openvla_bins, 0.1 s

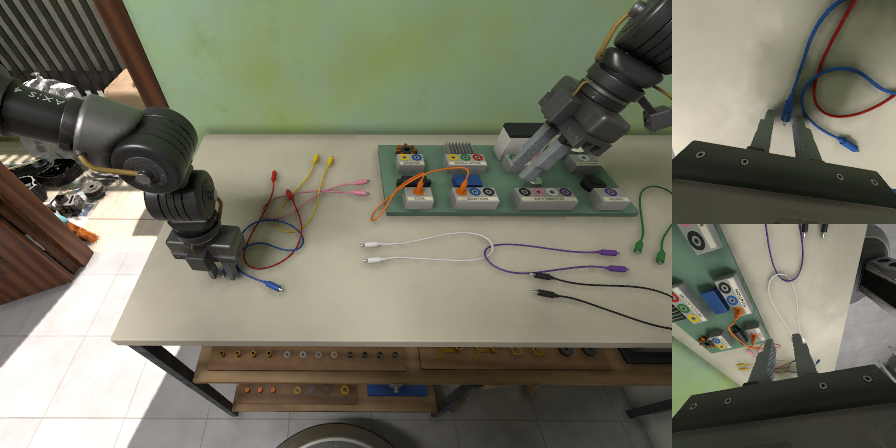R 302 -92 501, -34 60 72, -1 77 -64, 24. L -217 93 605, 0 64 77, 100 7 -6, 26. Base. Camera 536, 0 -64 -77

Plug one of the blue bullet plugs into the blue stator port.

128 128 128 128 128 128 57 128 128 129 128 128 128 1 128 128 128
